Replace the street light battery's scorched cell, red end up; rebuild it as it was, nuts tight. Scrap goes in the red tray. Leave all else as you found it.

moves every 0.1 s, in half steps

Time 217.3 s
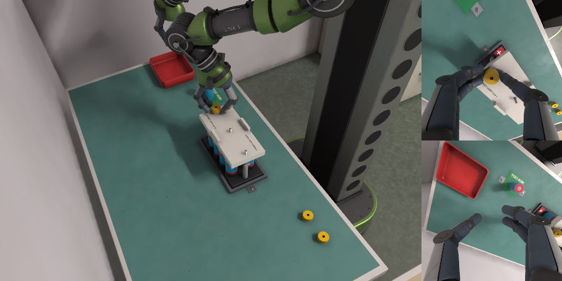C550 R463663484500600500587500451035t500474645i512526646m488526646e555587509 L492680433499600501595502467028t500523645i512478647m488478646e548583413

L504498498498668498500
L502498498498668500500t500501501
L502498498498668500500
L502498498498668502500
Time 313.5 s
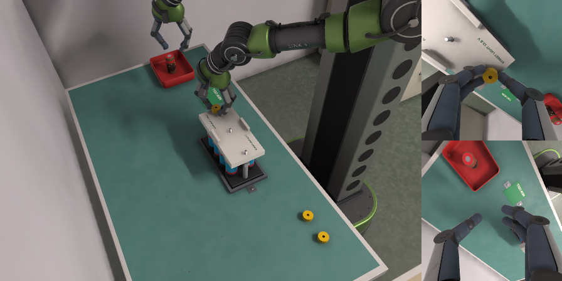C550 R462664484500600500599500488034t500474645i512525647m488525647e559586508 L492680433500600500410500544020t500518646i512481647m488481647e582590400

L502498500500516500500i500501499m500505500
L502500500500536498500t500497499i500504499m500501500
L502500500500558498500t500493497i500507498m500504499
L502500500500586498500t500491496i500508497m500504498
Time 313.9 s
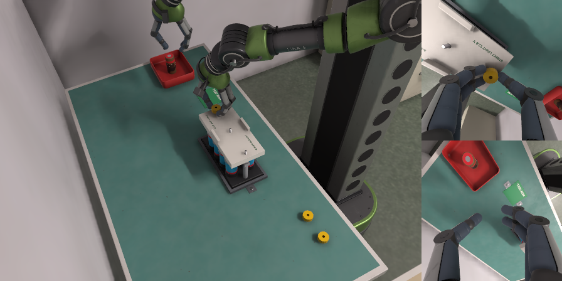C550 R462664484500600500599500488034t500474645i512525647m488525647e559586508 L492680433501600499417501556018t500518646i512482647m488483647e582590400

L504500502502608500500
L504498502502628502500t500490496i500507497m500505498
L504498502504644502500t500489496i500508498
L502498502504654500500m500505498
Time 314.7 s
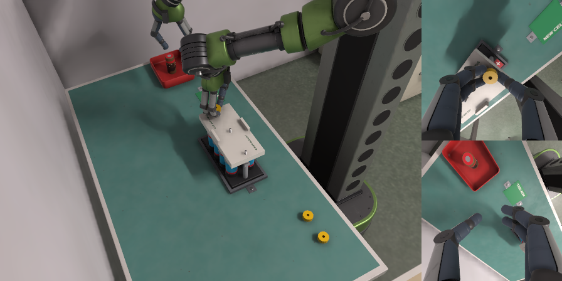C550 R462664484500600500599500488034t500474645i512525647m488525647e559586508 L492681433499600499557501582017t500517645i512483647m488483646e561588404

L502496500500662498500
L502496500500662498500
L502496500500662498500
L500496500500662498500
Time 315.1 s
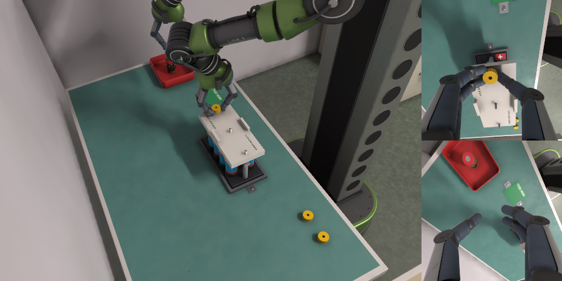C550 R462664484500600500599500488034t500474645i512525647m488525647e559586508 L493681433499600501599501511017t500517645i512483647m488483646e550584409

L500496500498664498500
L500496500498664500500
L500498500498664500500
L500498502498664500500
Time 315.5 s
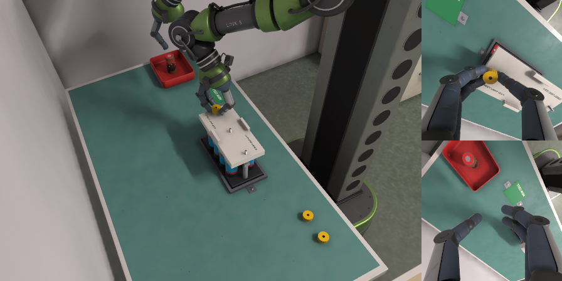C550 R462664484500600500599500488034t500474645i512525647m488525647e559586508 L492681432500600501573501432017t500517645i512483647m488483646e549583413

L500498502498664500500
L500498502498664502500
L500498502498664502500
L500498502498664504500
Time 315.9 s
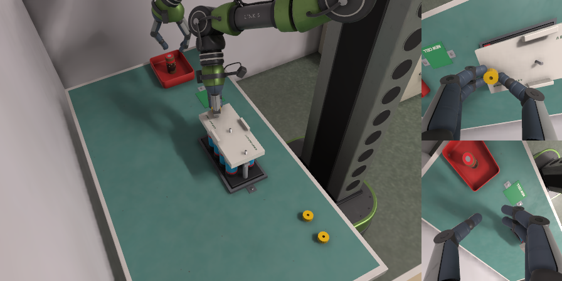C550 R462664484500600500599500488034t500474645i512525647m488525647e559586508 L492681432501600501496501400017t500518645i512484646m488484646e558586412

L500498502498664504500
L500498502500664504500
L500498502500662504500
L502498502500654504500
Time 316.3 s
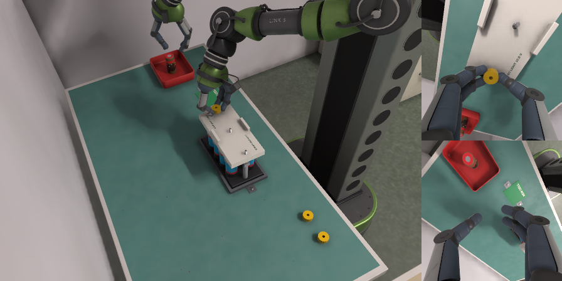C550 R462664484500600500599500488034t500474645i512525647m488525647e559586508 L492681433502600501429502430017t500518645i512484646m488484646e572589406

L502498502500644504500
L502498502502632504500
L502498502502620504500
L502498502502598506500
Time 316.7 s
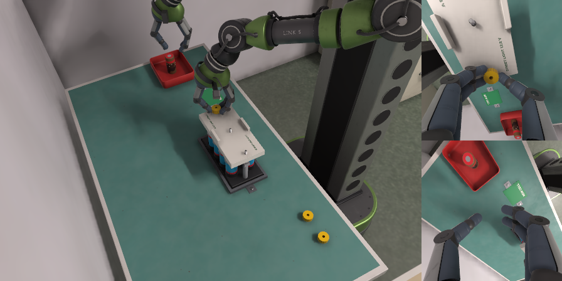C550 R462664484500600500599500488034t500474645i512525647m488525647e559586508 L492681433503600499400503503017t500518645i512484646m488485646e580590401

L500496502502564506500
hold
L500498502502514504500
Li500506498m500503499
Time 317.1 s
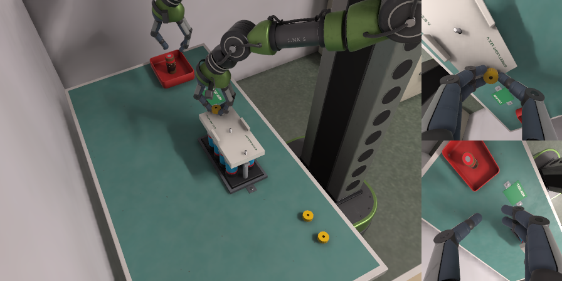C550 R462664484500600500599500488034t500474645i512525647m488525647e559586508 L492681433500600500403500523017t500518645i512483646m488484646e582590400

Lt500492497i500505498m500502499
Lt500492498
L502498500
Li500507498m500504499
L502498500500492500500t500496499i500504499m500502500
L502498500500470500500t500499500i500501500m500501500
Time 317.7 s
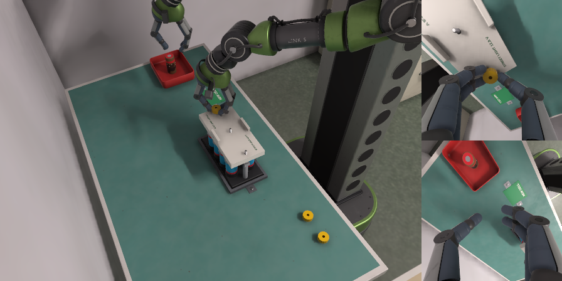C550 R462664484500600500599500488034t500474645i512525647m488525647e559586508 L491680433500600500403500524017t500517645i512482647m488483646e582590400

L504498500500442500500t500501500i500499500m500499500
L504498500500414500500t500502500i500497500m500498500
L502498498500392500500t500503499i500496500m500496500
L500498498498372502500m500497500
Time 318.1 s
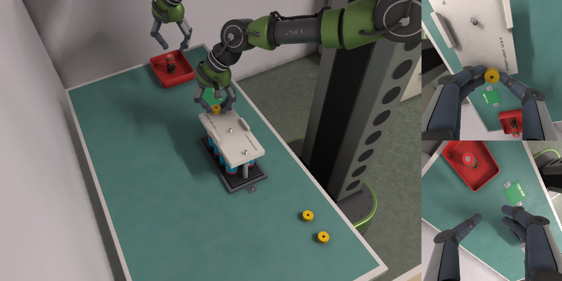C550 R462664484500600500599500488034t500474645i512525647m488525647e559586508 L492680433501600500401501486023t500521646i512480647m488481646e580590401

L500498498498354502500
L498498498498344502500
L498498498498338502500
L500496498498336502500
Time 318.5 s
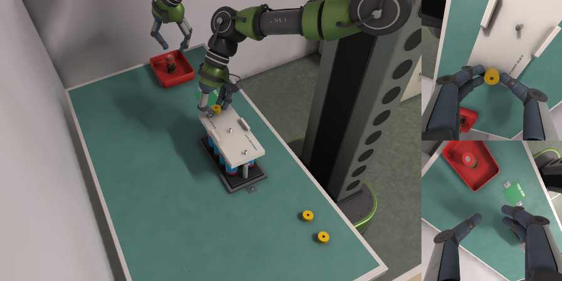C550 R462664484500600500599500488034t500474645i512525647m488525647e559586508 L492681433501600501432501427026t500522645i512478647m488479646e570589407

L502496500498336500500t500501500
L504496500498336500500m500499500
L504498500498336498500
L504498500498336498500
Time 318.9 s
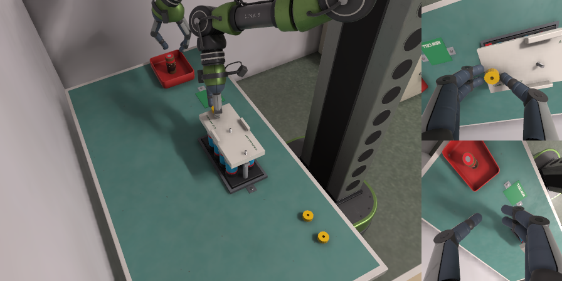C550 R462664484500600500599500488034t500474645i512525647m488525647e559586508 L492681433499600501512501401027t500523645i512478647m488479646e557586413

L504496500500336496500
L504496500500336498500
L504496500500336498500
L504498500500336498500
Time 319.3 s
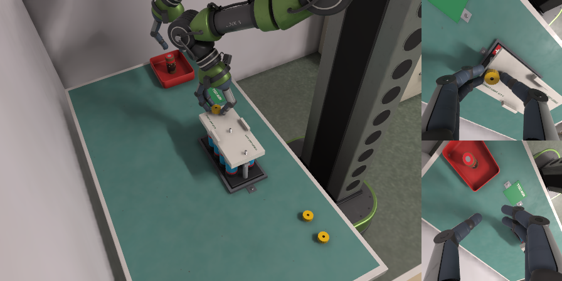C550 R462664484500600500599500488034t500474645i512525647m488525647e559586508 L492681433499600500584501446027t500523645i512478647m488478646e548583413

L504498500500336498500
L504498500502336498500
L504498500502338498500
L502498502502338498500
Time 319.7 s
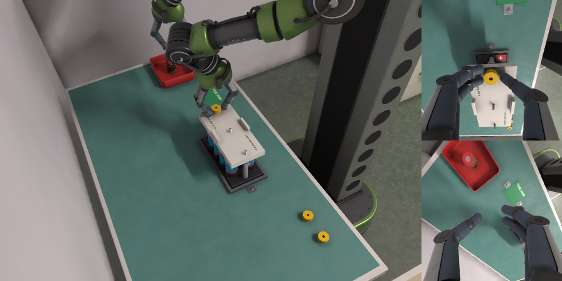C550 R462664484500600500599500488034t500474645i512525647m488525647e559586508 L492681433499600499592501540027t500523645i512478647m488478646e551585408

L502498502502336498500
L502498502502336500500
L502498500502336500500
L502498500502336500500
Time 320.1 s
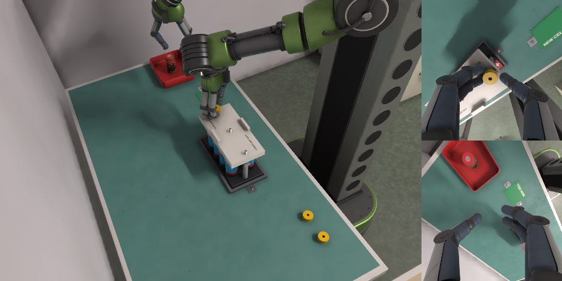C550 R462664484500600500599500488034t500474645i512525647m488525647e559586508 L492681433500600499529501596027t500523645i512478647m488478646e564588403

L502498500502338502500
L502498500500348502500
L502498500500360502500
L500498500500374504500
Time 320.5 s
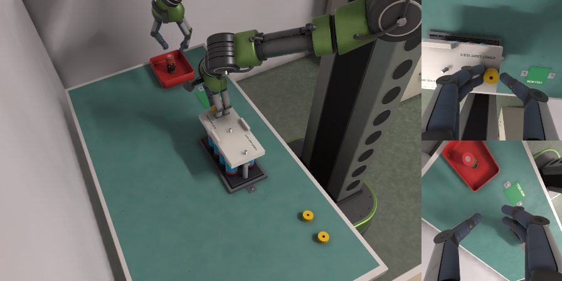C550 R462664484500600500599500488034t500474645i512525647m488525647e559586508 L492681433502600499457502590027t500523645i512478647m488478646e577590401

L500498502500386504500
L498498504502408504500
L498496504502438504500
hold
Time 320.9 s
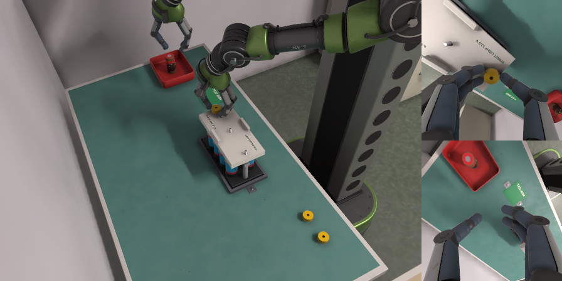C550 R462664484500600500599500488034t500474645i512525647m488525647e559586508 L492680433501600500412501548027t500523645i512478647m488478646e582590400

L500498502
hold
hold
hold
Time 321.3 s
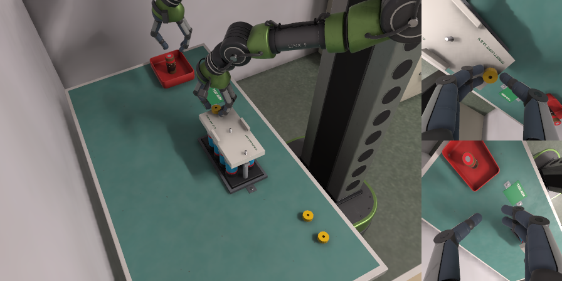C550 R462664484500600500599500488034t500474645i512525647m488525647e559586508 L492680433500600500409500542027t500523645i512478647m488478646e582590400

L502500500500502500500t500496501i500505500m500504501
L502500500500506500500
L502500500500510500500t500496500i500505500m500505500
L502498500500516500500t500497500i500501500m500503500
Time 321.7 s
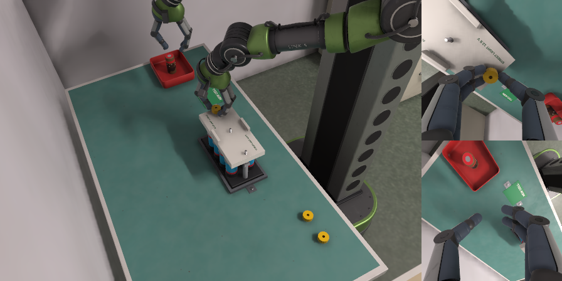C550 R462664484500600500599500488034t500474645i512525647m488525647e559586508 L492680433500600500410500545021t500519646i512481647m488482647e582590400

L502498500500536500500t500497499i500503499m500503499
L502500500500558500500t500494498i500505498m500504498
L502500500500586500500t500496498m500503498
L502500502502606500500t500494498m500503499
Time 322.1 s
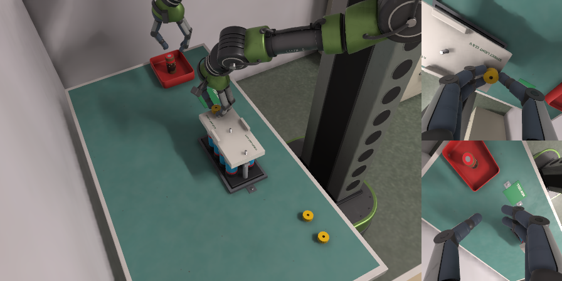C550 R462664484500600500599500488034t500474645i512525647m488525647e559586508 L492681433501600499424501565018t500518645i512483646m488484646e581590400

L502498502502628500500t500493498i500505499m500503499
L502498502502644502500t500492497i500505498m500504499
L502498502504656502500m500503499
L502498502504660500500t500493498
